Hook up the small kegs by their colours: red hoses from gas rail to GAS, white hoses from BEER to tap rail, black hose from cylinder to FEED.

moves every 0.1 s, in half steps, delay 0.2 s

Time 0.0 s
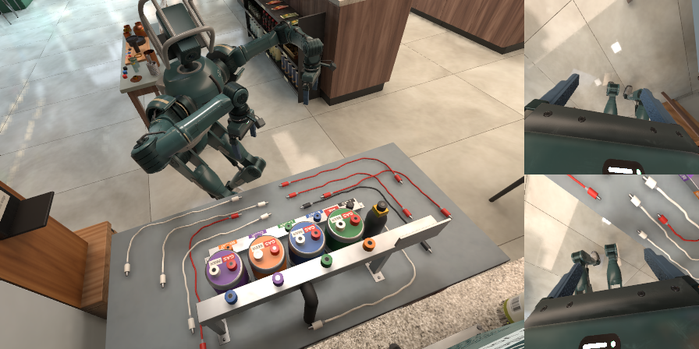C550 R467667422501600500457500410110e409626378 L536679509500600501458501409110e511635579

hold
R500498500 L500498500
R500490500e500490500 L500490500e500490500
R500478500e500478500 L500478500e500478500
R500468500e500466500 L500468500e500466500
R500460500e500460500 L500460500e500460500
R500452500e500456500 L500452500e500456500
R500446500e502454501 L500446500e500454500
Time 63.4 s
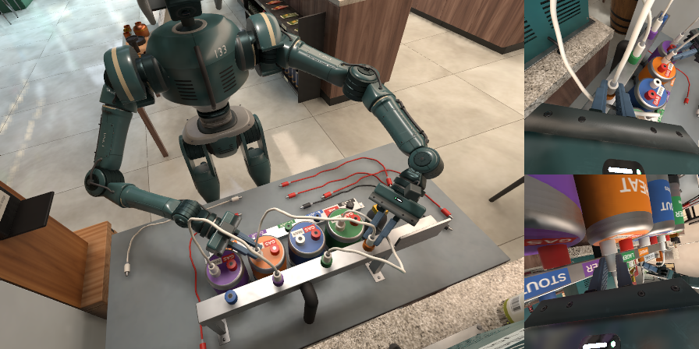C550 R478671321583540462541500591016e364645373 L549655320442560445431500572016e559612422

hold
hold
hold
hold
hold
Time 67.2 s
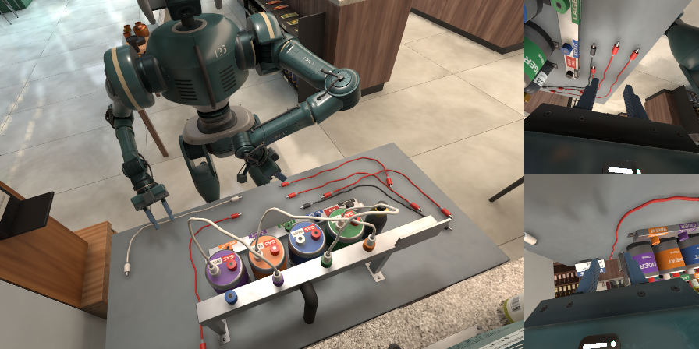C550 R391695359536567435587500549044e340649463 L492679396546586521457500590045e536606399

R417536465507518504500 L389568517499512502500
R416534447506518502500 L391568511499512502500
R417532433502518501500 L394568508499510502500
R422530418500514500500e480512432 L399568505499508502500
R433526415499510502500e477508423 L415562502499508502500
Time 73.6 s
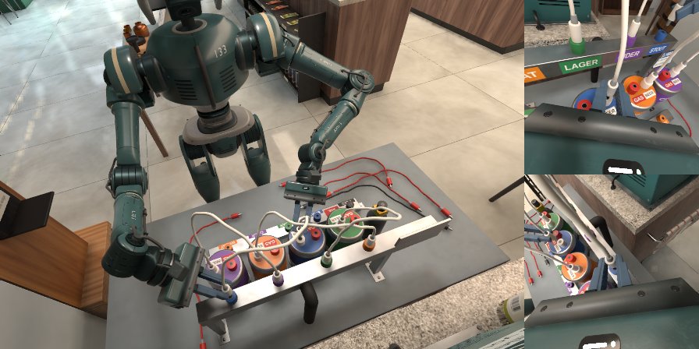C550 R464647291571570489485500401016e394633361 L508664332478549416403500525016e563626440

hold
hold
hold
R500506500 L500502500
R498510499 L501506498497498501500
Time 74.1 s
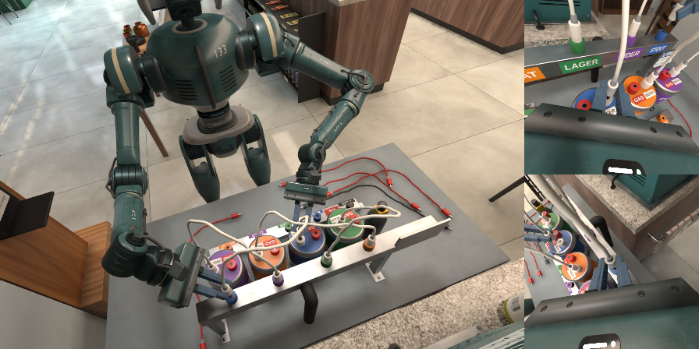C550 R464647292571570489485500401016e394633361 L508664332478550416403500525016e563626440

R497514501498498499500 L503508499
R497512501 L502508501
R500510500 L502508501
R501510498 L500510500
R500512500 L500512500
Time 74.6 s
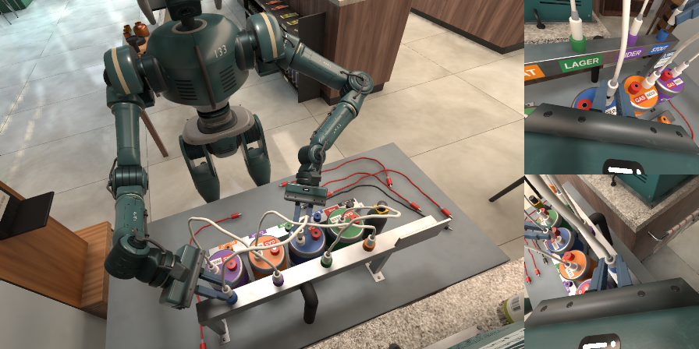C550 R464650292571570489486499401016e394635362 L509666332479549415403500524016e562628440

R500512500 L500512500
R500512500e507506504 L500512500
R500514500502500501500 L500512500
R500524500503500503500 L500520500503500499500
R500532500504500506500 L502528501507500498500
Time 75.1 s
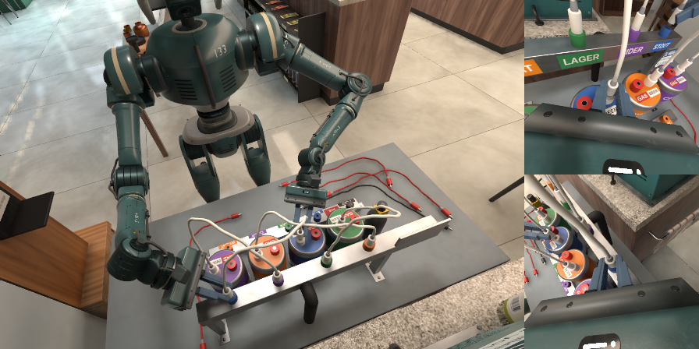C550 R464652292571569489486499401016e394636362 L508668332479548415403500524016e562629440

R500542500 L504536501509500499500
R499546497506500508500 L504540501510498501500
R499556497 L504548501511498499500
R499564497509502511500 L506556502513498498500
R499568497 L506558502515498499500
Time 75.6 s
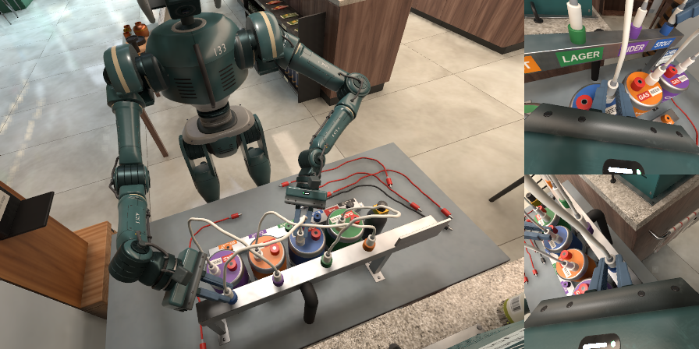C550 R464653292571569490486500401016e395635362 L509670332479548415403500524016e561630440

R499568497508500513500 L506554502515498499500
hold
hold
hold
R498544499505500510500 L504538501511500499500
R500528500503500505500 L503522499506500500500
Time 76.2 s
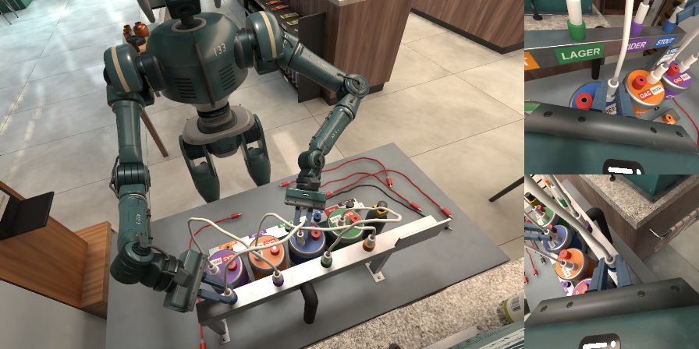C550 R464654292571569490486501401015e395635362 L509671332479549415403500524016e560631440

R500510500499500502500 L501508498502500501500
R502498501497500501500 L499496497498500499500
R502494501498500499500 L499492497
hold
hold
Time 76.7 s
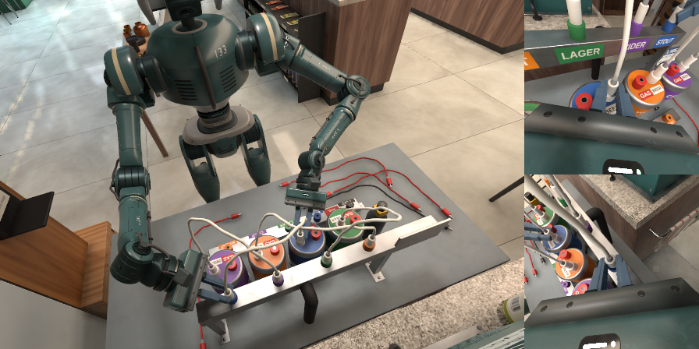C550 R464654292571570490486500401015e394637363 L509671332479548415403500524016e561632441

R502494501498500499514 L499492497497500501514
hold
hold
R497504501
hold
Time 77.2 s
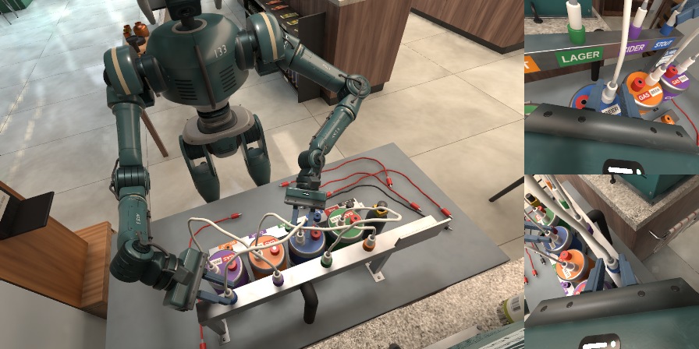C550 R465653292571569489486499401029e394636363 L508670332479548415403500524030e561631441

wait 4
L500502500
R498502499
hold
L498502499
hold
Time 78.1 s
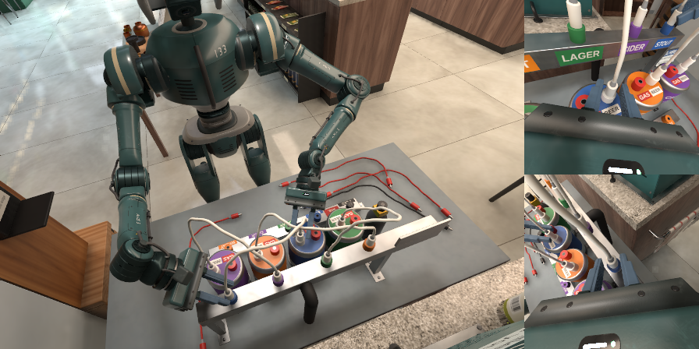C550 R464654292571569489486499401029e394637363 L508670332479548415403500524030e561631441

hold
R482482503 L507488523
R463464505500496500500 L510476547503502499500
R448458511494480504500 L497478560512508495500
R446464512491460510500 L478490560523514493500e524444504
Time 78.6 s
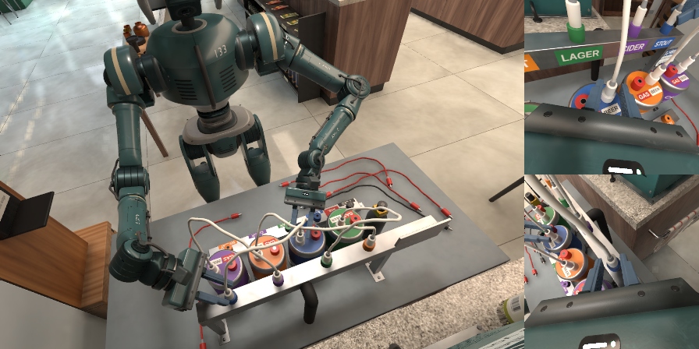C550 R462651292571569489486499401029e391636363 L509669335479548415403500524030e563629445

R450482511486448518500 L464508551533520490500
R459498510483446526500 L455520542538524485500
R464508507479448531500 L445526539542526482500
R463512505475450532500 L442530536540526481500
R461518504471452532500 L440534535540526479500
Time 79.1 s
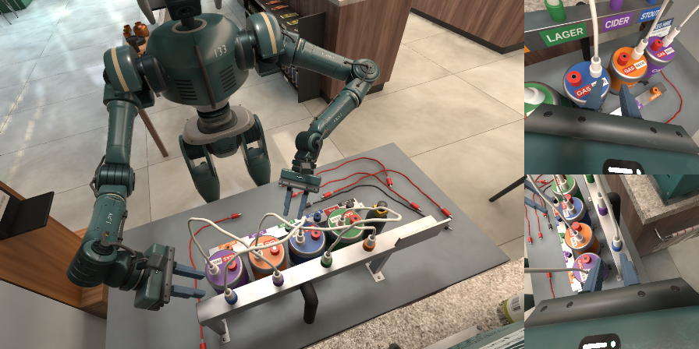C550 R449646295561579507525489404029e389624357 L501669349472570434408501540030e566617439

R461522502467454531504e492500499 L438534537539528477504
R465524499464454526500 L438536537538528474500
R466528500461454523505 L436538536538528473504
R466528500458454520500 L438538535537528470500
R466528500455454515503 L436538534534528467504
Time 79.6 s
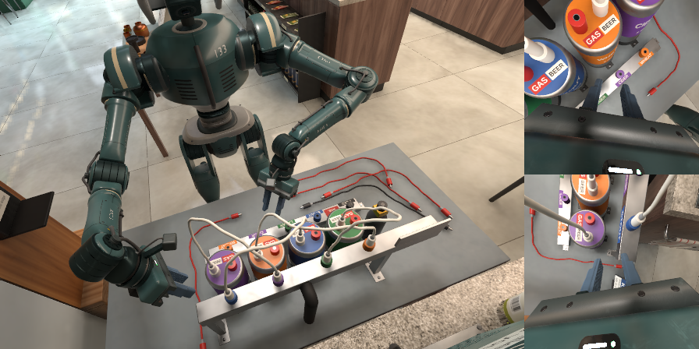C550 R439651295534594502567477429036e385624357 L485678358477593470421500561038e555616418

R467528498453456508500 L438540535532528466500
R468528500453456504504 L441540533530528466503e396502424
R470526501454458498500 L444540530528526465500
R472524503454458493503 L446540531526526464503
R469520505454458487500 L450540532525526462500
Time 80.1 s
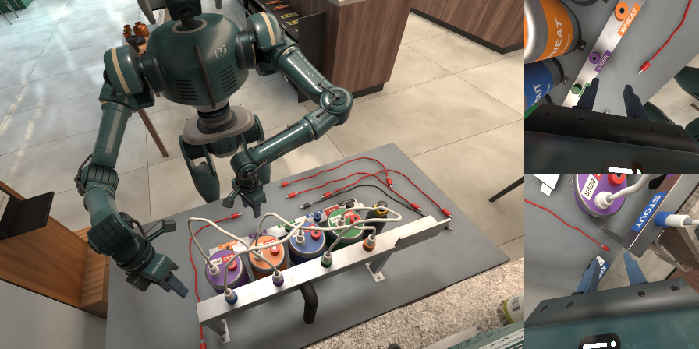C550 R431657295528593476589466470043e371632362 L471687367500600500437500578045e535616401

R468518508456458481500 L453540529521528461500
R467512510458458474500 L455538528517526466500
R467506512459460470500 L460540525513526473500
R463496515464462467500 L469542524507522479500
R460490519471466467500e458516558 L474542523502518486500
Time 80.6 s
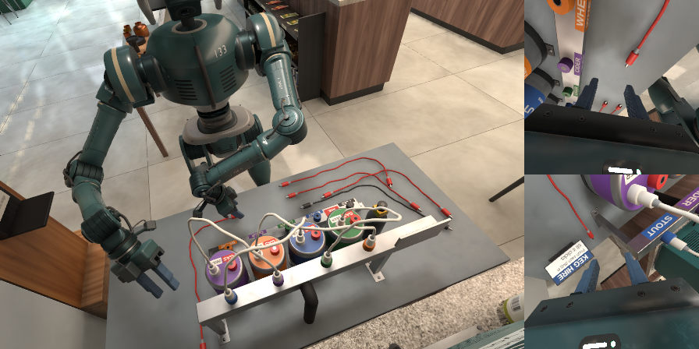C550 R422663297556570456583451527046e344641381 L456699375538591517460500592048e498623391

R461484517480474472500e473514546 L483542520502514494500
R470482515487484481500 L493540515
R482486509494492492500 L499526508500504500500
hold
hold
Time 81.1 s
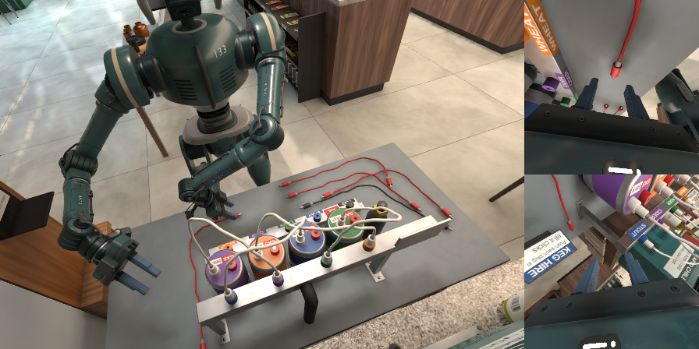C550 R413659301579546460561443555046e337643391 L452710380548586514472500596048e489629394

hold
hold
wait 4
L500504500500498500491
L498512499499498502480
L497522501
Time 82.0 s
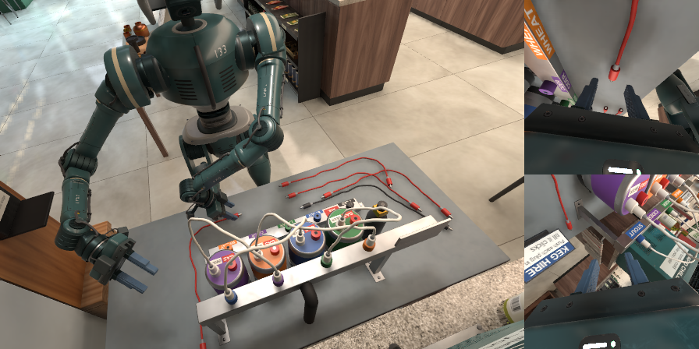C550 R413659302580546460560443555046e337643391 L452710380548586514473500596046e489629394

L497530501
L498532499e489528515
L500530500e491528516
L500518500
L500508500
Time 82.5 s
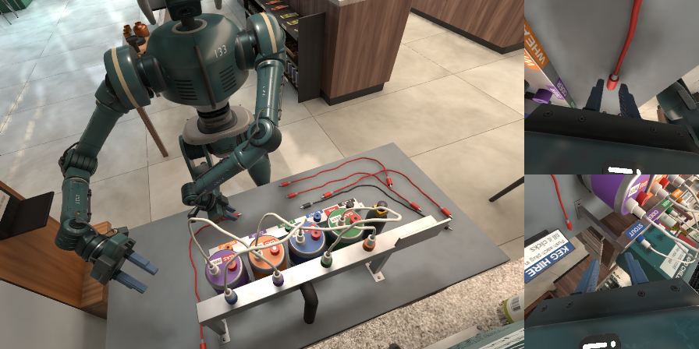C550 R413659302580546460560443555046e337643391 L451716380548587514472500596028e487635397

hold
L500502500500500500472
hold
hold
hold
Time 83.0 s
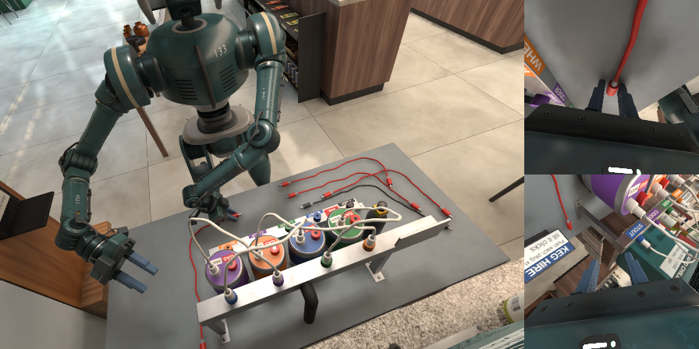C550 R413659302580546460560443555046e337643391 L451718380548587514472501596019e486635398

hold
hold
L499490515500508500500
L496482530500518500500
L494484544500528500500
L490492556500534500500
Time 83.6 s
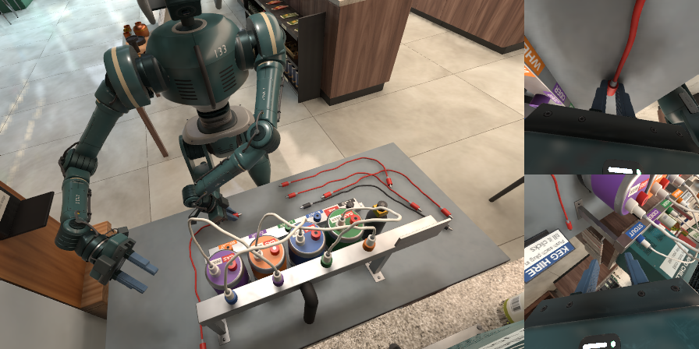C550 R413659302580546461560443555046e337643391 L451717382548587512476500597016e488634397

L489496560501538498500e504514508
L489498560503540499500e503520511
L491500548502532501500
L493500535500522500500
L496500518500510500500
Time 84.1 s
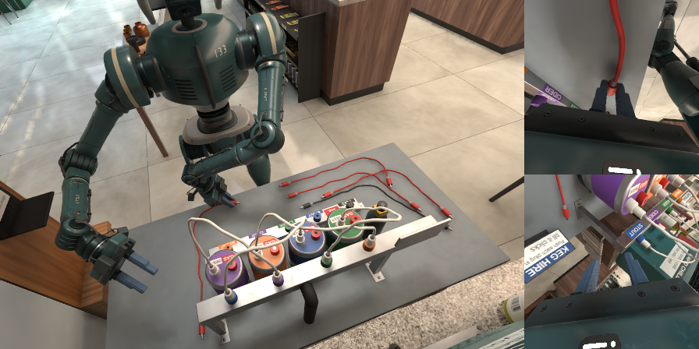C550 R413659302580546461560443555046e337643391 L448715396550587496508500600016e489637398

hold
hold
hold
B496500500
B484499498
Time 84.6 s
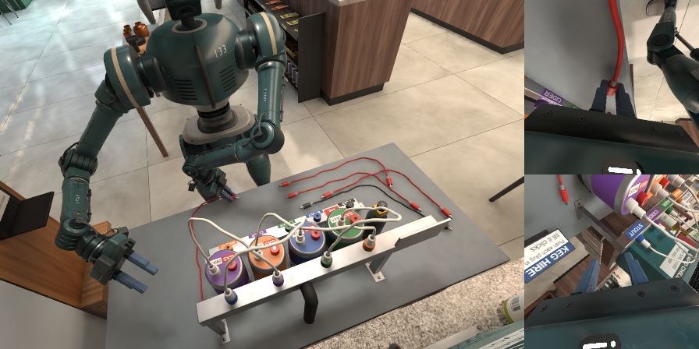C550 R413659302580546460560443555046e337643391 L448715399549587493515500599016e489637398

B469498497
B461497496
B466497497
B481498498
hold
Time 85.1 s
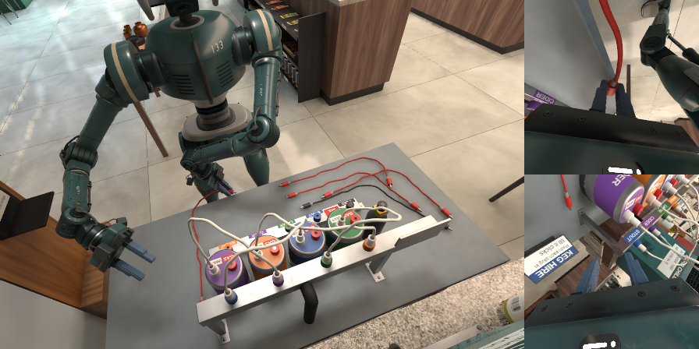C550 R407659314579546460561443555046e331643405 L442715411549587492515500599016e483637411

hold
hold
hold
hold
hold
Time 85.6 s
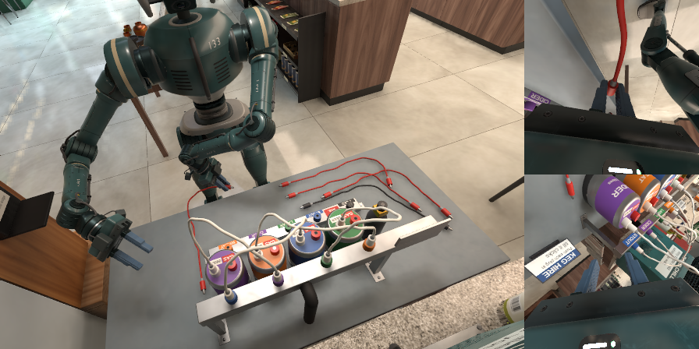C550 R406659316579546460561443555046e330643406 L441715413549587492515500599016e483637412

hold
R502498501
R511494499495498494500e503500499
R524488497489498488500e503502499
R535480494484498484500e505504497
R542474492479500481500e508506496
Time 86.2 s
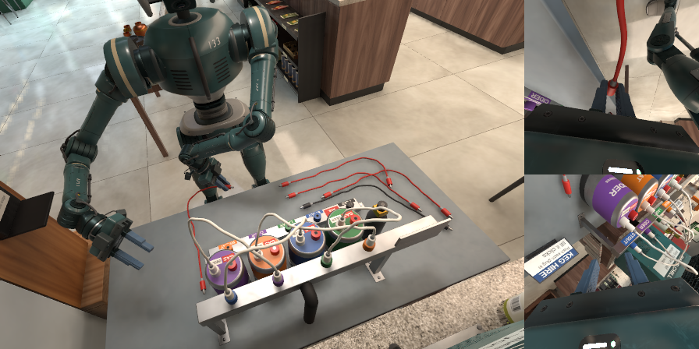C550 R407658316581543459559442557046e331643406 L441715413549587492515500599016e483637412

R546470487474504475500e509506497
R545472483473510473500e510506495
R535478475474518475500e512508495
R524490470479526481500e513508493
R515510467485534489500e514508494
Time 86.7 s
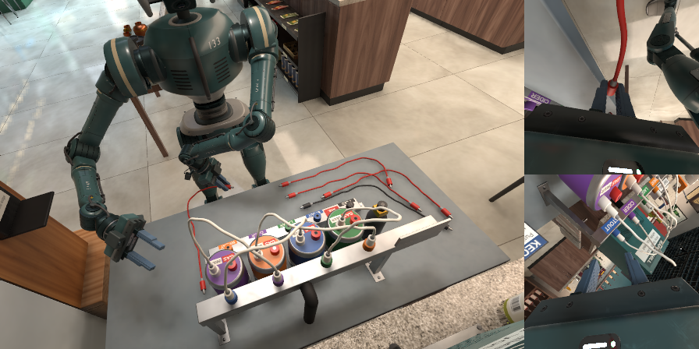C550 R419651312584513448550445567046e333644405 L441715413549587492515500599016e483637412

R503534465490540497500e514508494
R493558468500542508500e514508494
R484584476510542520500e515508492
R483596488516538528500e513506493
R480606504521530534500e511504493
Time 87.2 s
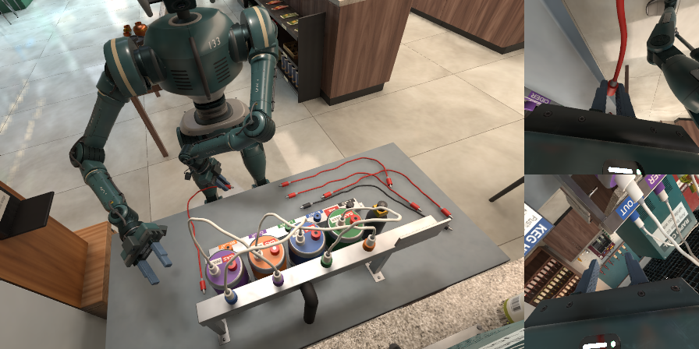C550 R420661304561510422571449549046e337646403 L441715413549587492515500599016e483637412

R481602515523522534500e510502495
R482596524525516533500e510502495
R485580527522512530500e508502494
R488562526518506524500e504502495
R491536516512504514500e503500497
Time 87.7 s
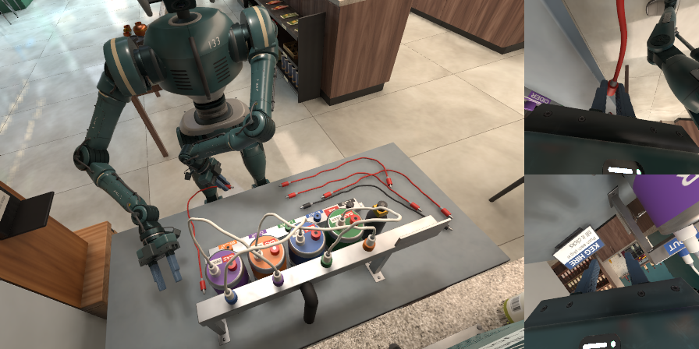C550 R415687307537541417591466524046e340648402 L441715413549587492515500599016e483637412

R496514507506502506500e501498498
R499504502e501498498
hold
hold
hold
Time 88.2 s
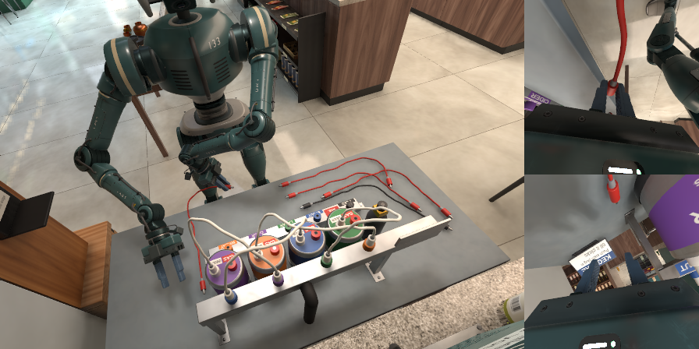C550 R414692310533548419593471521046e340648401 L441715413549587492515500599016e483637412

hold
R500498500
R500496500
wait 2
R508516507504494514500
R522534515509490526500
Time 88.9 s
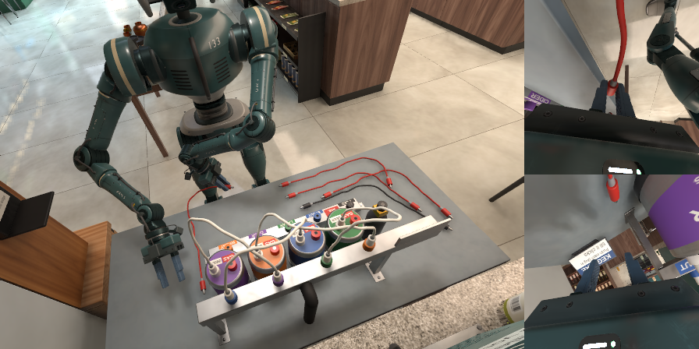C550 R414691310533548419593471521046e340647401 L441715413549587492515500599016e483637412

R546554521516486536500
R564568522522484543500
R558560514520488536500
R542548507514492523500
R520526502507496511500
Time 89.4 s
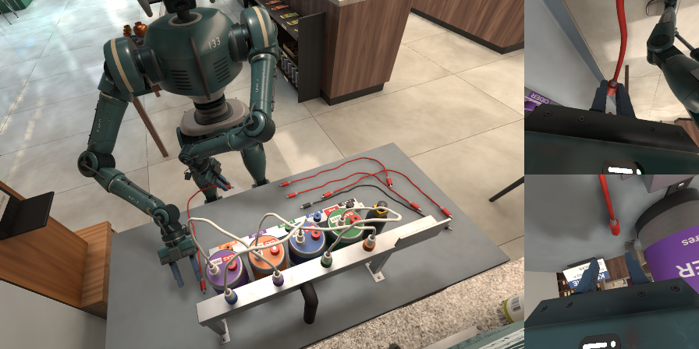C550 R425705314524568430596496529046e352647392 L441715413549587492515500599016e483637412

R506510502
hold
hold
R499504502500502500492
R499512502500502500482
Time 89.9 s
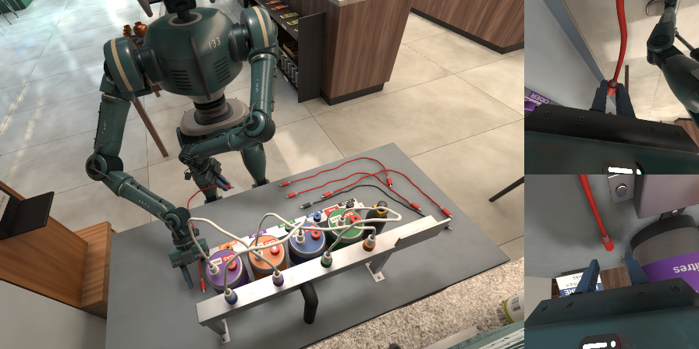C550 R428708314522571433595500531046e356647390 L441715413549587492515500599016e483637412

R499522502
R497530501
R497532501
R501530503
R499520502
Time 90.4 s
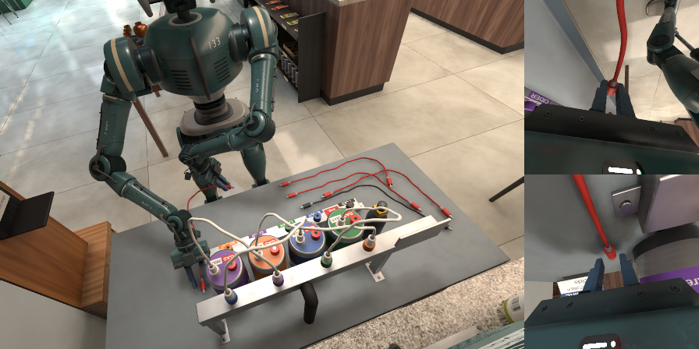C550 R427714314521571433595500530028e358649391 L441715413549587492515500599016e483637412

hold
hold
R500500500500500500472
hold
hold
hold
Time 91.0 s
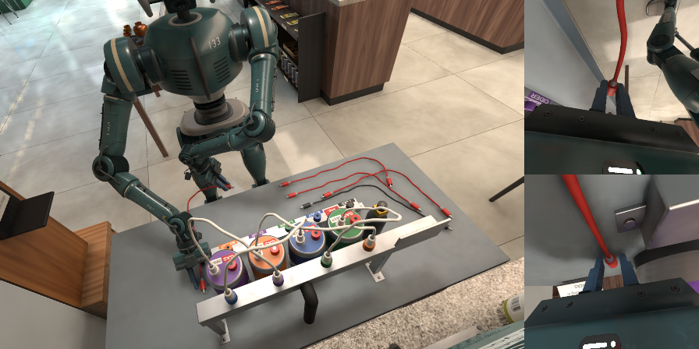C550 R427717315521571433595500530023e359650392 L441715413549587492515500599016e483637412

hold
hold
R498476506502504501500 L500486500
R497452516506510502500 L503474499
R492442537516526503500 L506474494501494504500
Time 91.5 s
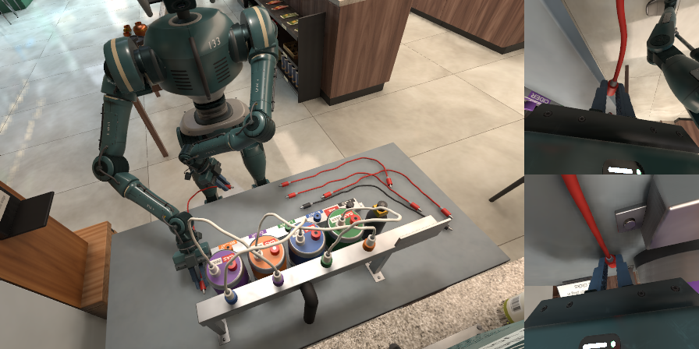C550 R427715315520571433596500529016e358650392 L441714413549587492515500599016e483637412

R489452555526544504500 L509480490501490511500
R488460559530556503500e528510498 L512486487502488515500
R491466554533560502500e541514496 L511488485501486517500
R497468549534560498500 L509492484502482520500
R500464546533558496500 L512492481501480523500
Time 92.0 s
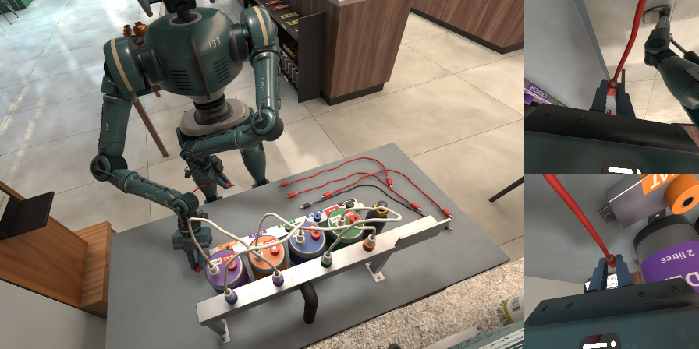C550 R425703328496585447600499491016e361650391 L444709411541591497507500600016e492634410

R505462544532560491500 L514490477500478527500
R510462541529560488500 L515488473499476531500
R514460536528558484500 L516488469496474532500
R518458531527558481500 L518488464496470534500
R522458524524558478500 L519488460493470536500
